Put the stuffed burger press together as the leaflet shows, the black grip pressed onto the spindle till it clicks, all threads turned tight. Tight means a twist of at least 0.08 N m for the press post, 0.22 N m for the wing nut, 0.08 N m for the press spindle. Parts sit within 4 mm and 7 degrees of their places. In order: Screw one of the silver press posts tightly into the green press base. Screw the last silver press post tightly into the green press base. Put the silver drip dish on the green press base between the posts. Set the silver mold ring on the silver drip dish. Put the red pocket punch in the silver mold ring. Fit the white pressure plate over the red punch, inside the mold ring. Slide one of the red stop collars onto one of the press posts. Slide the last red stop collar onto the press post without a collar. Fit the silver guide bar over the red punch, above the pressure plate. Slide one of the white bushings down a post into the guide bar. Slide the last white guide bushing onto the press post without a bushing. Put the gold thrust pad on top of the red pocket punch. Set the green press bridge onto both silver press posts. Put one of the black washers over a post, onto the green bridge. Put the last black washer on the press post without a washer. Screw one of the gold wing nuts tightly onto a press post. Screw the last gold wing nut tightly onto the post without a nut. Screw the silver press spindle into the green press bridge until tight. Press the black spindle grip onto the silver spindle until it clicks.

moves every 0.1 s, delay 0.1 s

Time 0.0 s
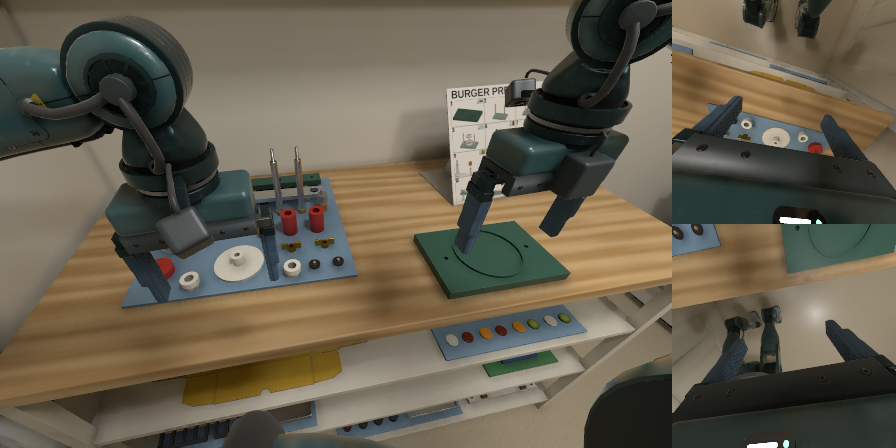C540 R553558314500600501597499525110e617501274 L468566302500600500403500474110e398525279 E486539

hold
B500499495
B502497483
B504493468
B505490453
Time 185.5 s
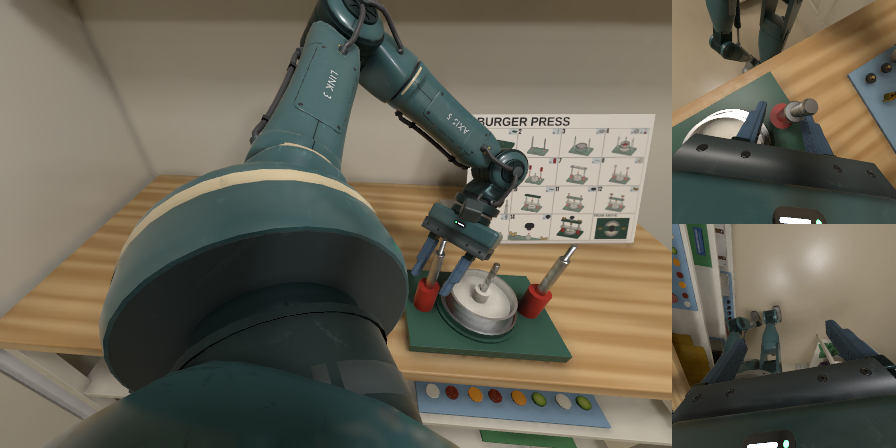C540 R590558182501600500531499405110e554501116 L542597328458583463433500574048e502511355 E572539

L500459500
L500458500
L499459501500499500503
L493461507501494500500
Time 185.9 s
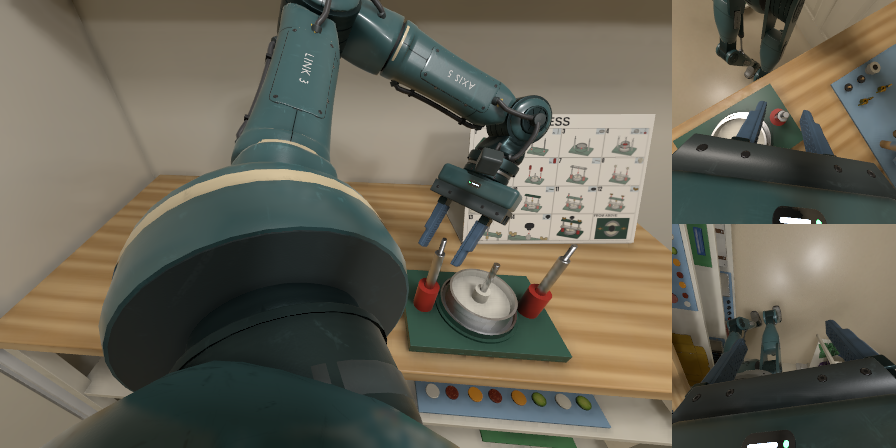C540 R590558182501600500531499405110e554501116 L542578328458583463433500574048e495505353 E572539

L487466514501488499500
L481481520502483498500
L478496523503481498500
L478504523503480499500e460522502
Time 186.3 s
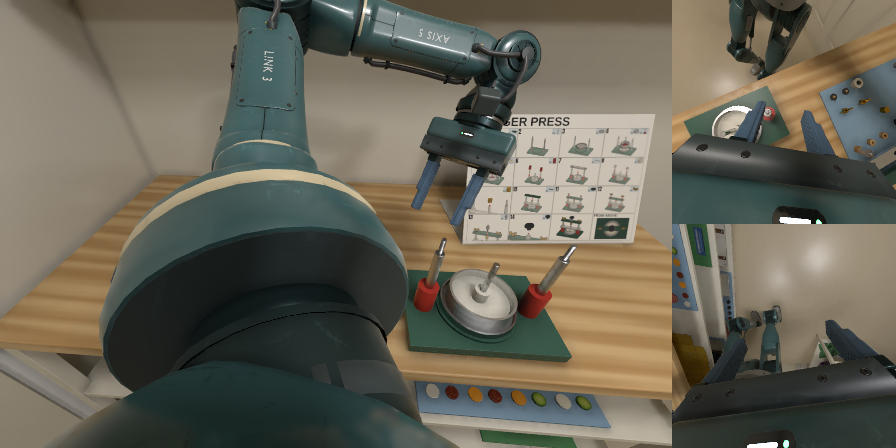C540 R590558182501600500531499405110e554501116 L536564334467585458422500562051e480507354 E572539

L479508524503480499500e465504493
L478510525504479499500e469489486
L476512527505478499500e470485482
L472514531505475500500e472484479
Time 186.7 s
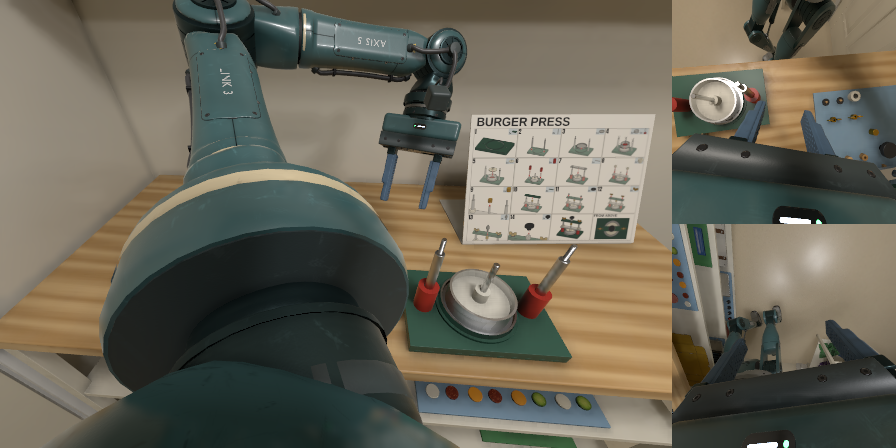C540 R590558182501600500531499405110e554501116 L527567345484587454406500534051e464510351 E572539

L468516535506472500500e474483477
L467516537507471500500
L467516537506471501500
L467516538506471502500
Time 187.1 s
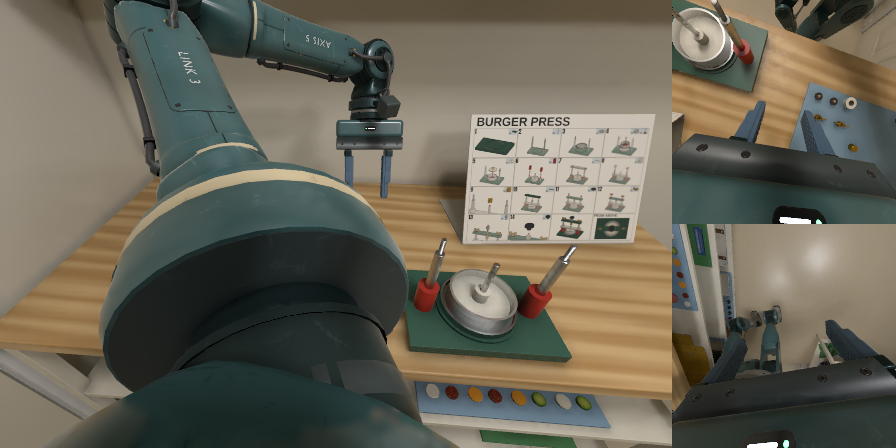C540 R590558182501600500531499405110e554501116 L513574360503591459400501493051e452504342 E572539

L467517538506471502500
L466516538506471503500
L465516538506470504500
L466516538505470504500
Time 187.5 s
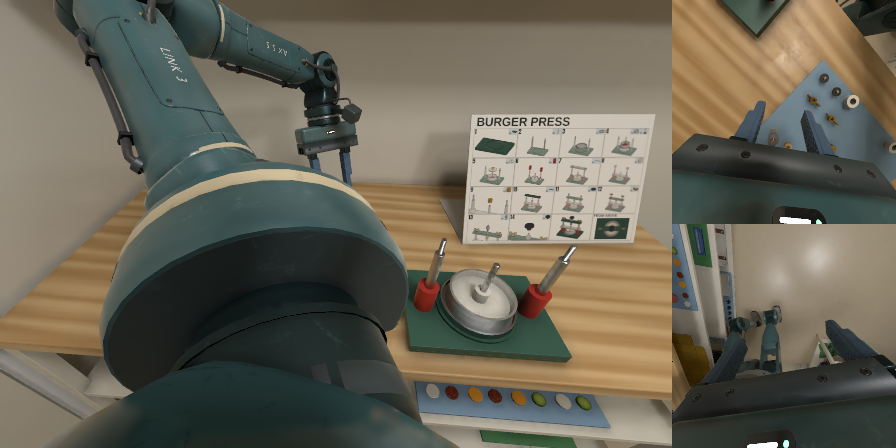C540 R590558182501600500531499405110e554501116 L498581376517594471414500450051e447502337 E572539

L466516538505471504500
L465517538504471505500
L465518537504472505500
L465521537503472505500
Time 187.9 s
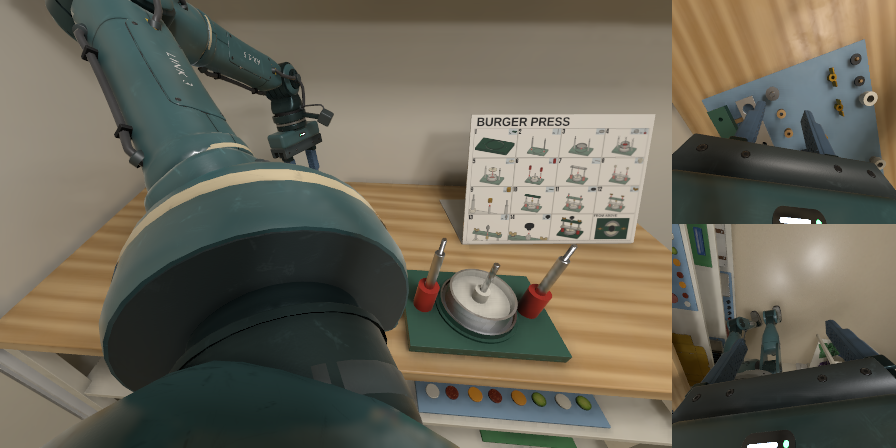C540 R590558182501600500531499405110e554501116 L483588393521597486445500417051e447504338 E572539

L467524535502473505500
L471529530502476505500
L477531523502481504500
L487525513501490503500
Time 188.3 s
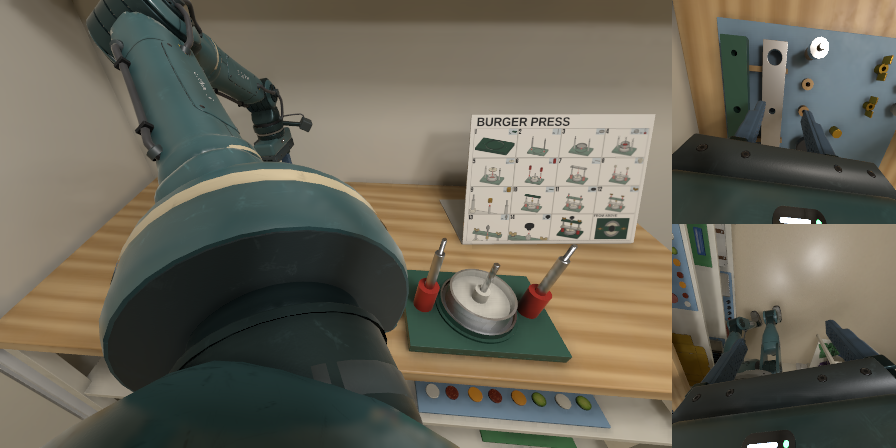C540 R590558182501600500531499405110e554501116 L468599409518598497483500402051e450511344 E572539

L496517505500496502500
L499508501
hold
hold
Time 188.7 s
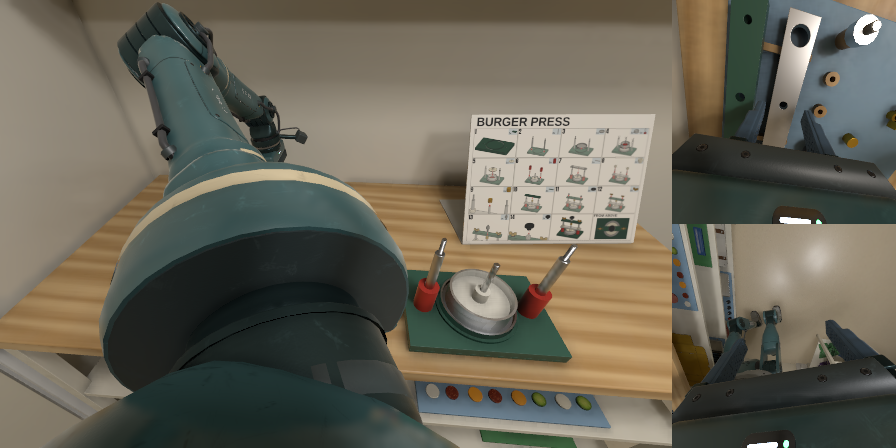C540 R590558182501600500531499405110e554501116 L464607412515599499493500400051e452516348 E572539

L501500500
hold
hold
hold
L501506500500501499500
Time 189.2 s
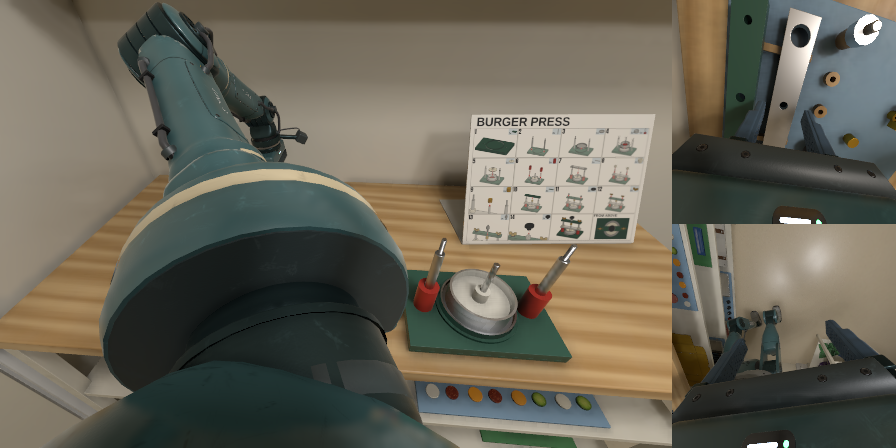C540 R590558182501600500531499405110e554501116 L464607412515599499493500400051e452516348 E572539

L502512500
L502515501
L501515501
L500512500
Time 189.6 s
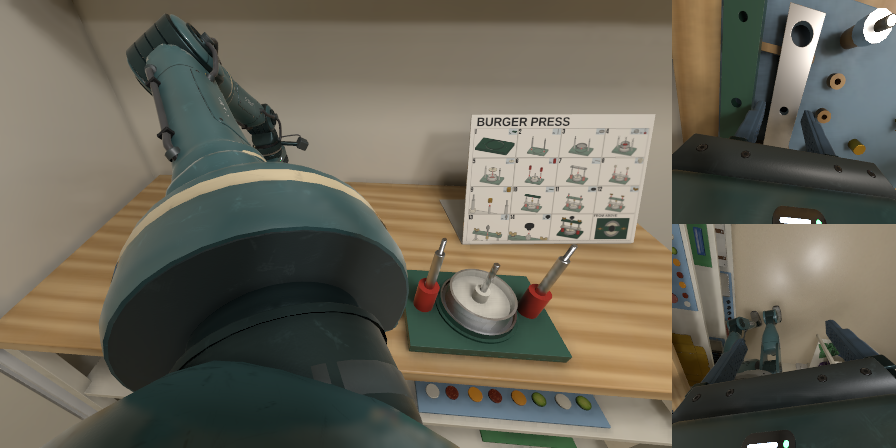C540 R590558182501600500531499405110e554501116 L465612412516599499492500400051e452518349 E572539

L500508499
L500503500
hold
L500500500500500500460
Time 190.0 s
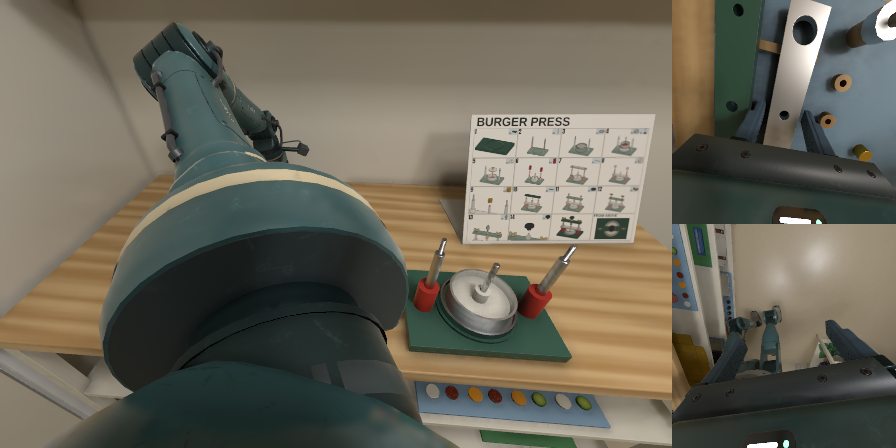C540 R590558182501600500531499405110e554501116 L465614412516599499492500400051e453520350 E572539

L500500500500500500460
L500500500500500500460
L500500500500500500460
hold
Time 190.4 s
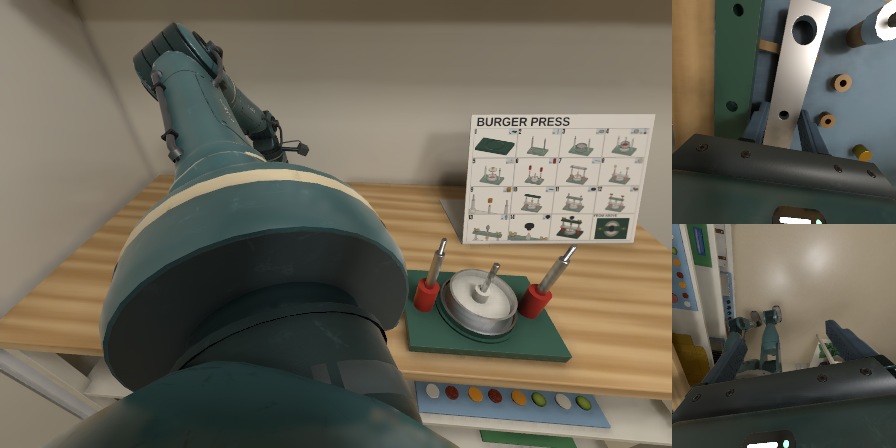C540 R590558182501600500531499405110e554501116 L465615412516599499492500400040e453520350 E572539

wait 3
L500496500
L500491500
L499484500
L500481500
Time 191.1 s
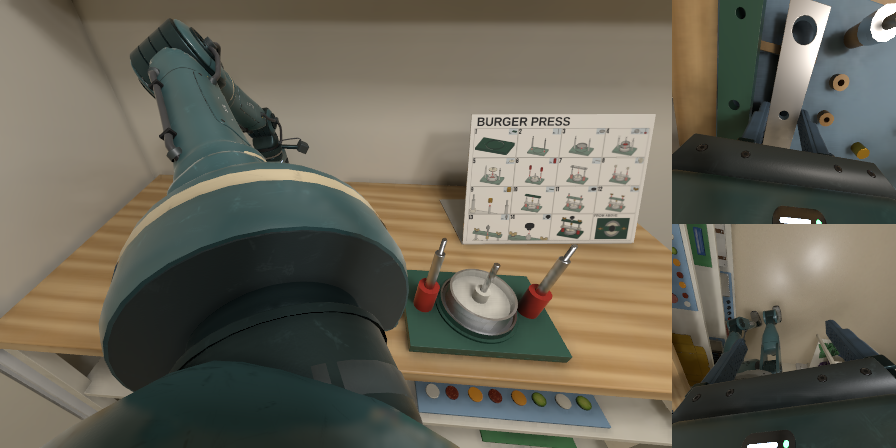C540 R590558182501600500531499405110e554501116 L465612412516599499492500400040e452519349 E572539

L500483500
L500487500
hold
L500497500
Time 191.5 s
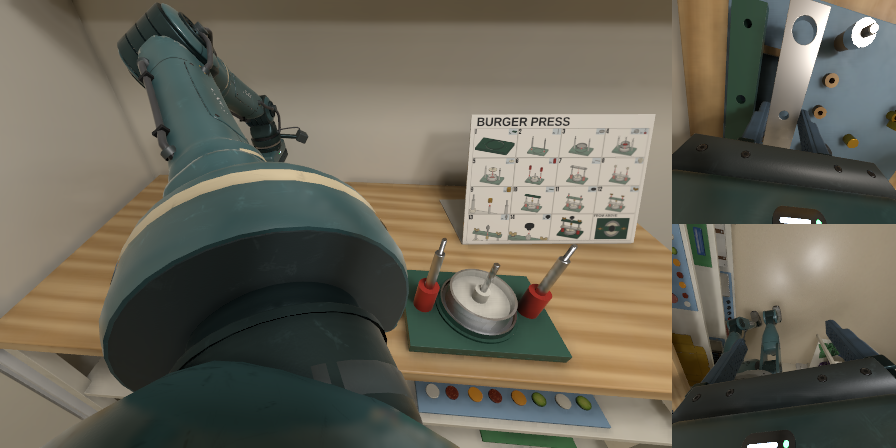C540 R590558182501600500531499405110e554501116 L465606412516599499492500400040e452516347 E572539

hold
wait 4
L503488498
L507476494
L517470485e500472486
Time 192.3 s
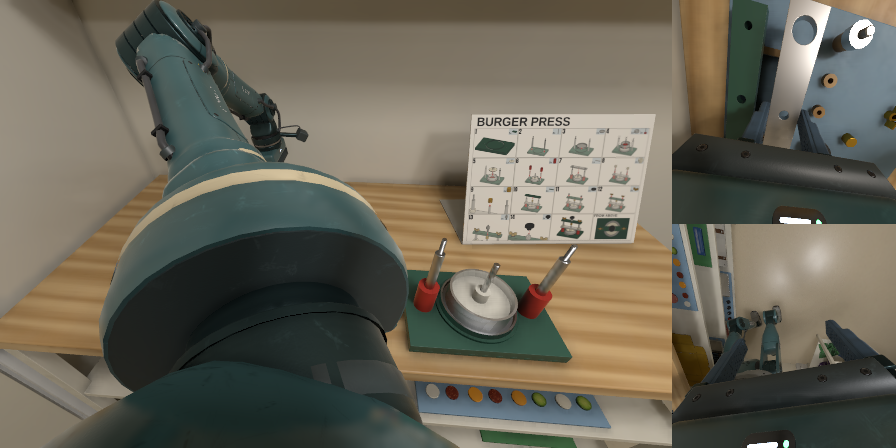C540 R590558182501600500531499405110e554501116 L466604412516599499492500400040e451514347 E572539

L527469477500500499500e502467483
L533472472
L536477470
L538482469
